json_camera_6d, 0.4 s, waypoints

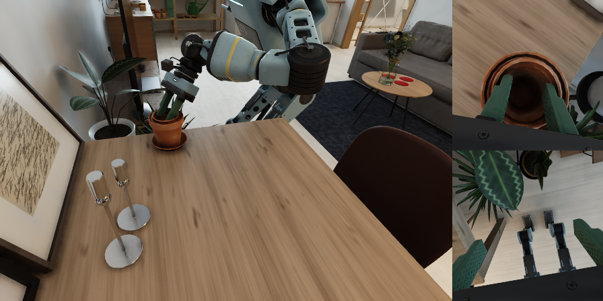R -210 -515 905, -4 79 61, -29 -60 75, 110. L -182 -105 735, -48 86 18, -67 -49 56, 39. Camera 480, 4 -79 -61
{"right": {"position": [-0.210, -0.515, 0.905], "rotation": [-0.957, 0.143, -0.251, -0.286, -0.598, 0.748], "gripper": 0.110}, "left": {"position": [-0.182, -0.105, 0.735], "rotation": [-0.571, -0.150, -0.807, -0.668, -0.488, 0.562], "gripper": 0.039}}

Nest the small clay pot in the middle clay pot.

{"right": {"position": [-0.210, -0.515, 0.905], "rotation": [-0.957, 0.143, -0.251, -0.286, -0.598, 0.748], "gripper": 0.110}, "left": {"position": [-0.182, -0.107, 0.733], "rotation": [-0.571, -0.149, -0.807, -0.668, -0.488, 0.563], "gripper": 0.029}}
